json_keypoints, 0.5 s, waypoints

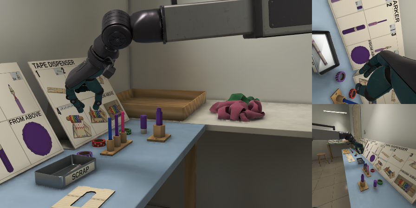R 792 17 961, -4 -50 -86, 100 2 -6, 23, tips 15 29 122, 24 66 123, 6 67 123, -9 31 78, -18 32 70. Base. Camera 516 857 1117, 12 -98 -17, -99 -12 -1
{"arm": {"points": [797.2, 77.4, 1064.2, 770.5, 16.5, 962.0, 813.6, 17.5, 959.3], "thumb": [15.2, 28.5, 122.0], "index": [23.8, 66.4, 122.9], "middle": [6.3, 67.0, 123.0], "ring": [-8.6, 31.1, 78.1], "little": [-18.3, 31.9, 70.1]}, "base": [0.0, 0.0, 0.000]}

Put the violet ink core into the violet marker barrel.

{"arm": {"points": [760.4, -103.4, 1077.6, 737.3, -120.1, 958.9, 780.6, -112.8, 957.6], "thumb": [15.3, 27.9, 122.2], "index": [23.8, 66.7, 123.0], "middle": [6.3, 66.9, 123.0], "ring": [-8.7, 31.1, 78.1], "little": [-17.9, 32.1, 70.6]}, "base": [-0.2, 0.1, 0.000]}
